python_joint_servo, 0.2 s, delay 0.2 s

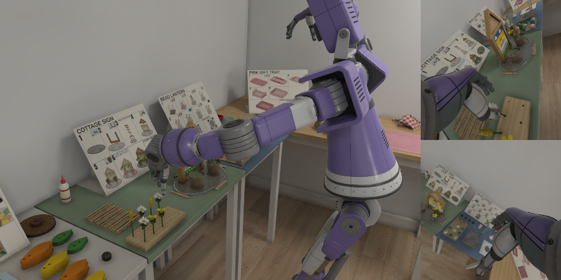R joints 136 82 -63 109 -82 113 -152, 301 -383 588, 0 0 -100, 100 0 0, 96, tips 15 -12 123, 21 106 124, 4 106 125, -13 107 122. L joints 77 63 -82 69 116 -47 -56, 510 372 138, 0 0 -100, -69 72 1, 43, tips 15 -18 125, 23 -76 126, 6 -76 126, -10 -40 66. Torso joints 520. Base. Camera -223 1258 799, 48 -79 -39, -86 -52 0
right.servo_j([2.380, 1.438, -1.103, 1.907, -1.431, 1.969, -2.646])
right.gripper.move(0.096)
right.move_thumb(0.015, -0.012, 0.123)
right.move_index(0.021, 0.106, 0.124)
right.move_middle(0.004, 0.106, 0.125)
right.move_ring(-0.013, 0.107, 0.122)
left.servo_j([1.337, 1.100, -1.436, 1.210, 2.025, -0.815, -0.984])
left.gripper.move(0.043)
left.move_thumb(0.015, -0.018, 0.125)
left.move_index(0.023, -0.076, 0.126)
left.move_middle(0.006, -0.076, 0.126)
left.move_ring(-0.010, -0.040, 0.066)
torso.move(0.520)
base.move(0.000, 0.000, 0.000)

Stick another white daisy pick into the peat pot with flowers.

left.servo_j([1.311, 1.068, -1.408, 1.105, 2.067, -0.838, -1.055])
left.move_middle(0.006, -0.075, 0.126)
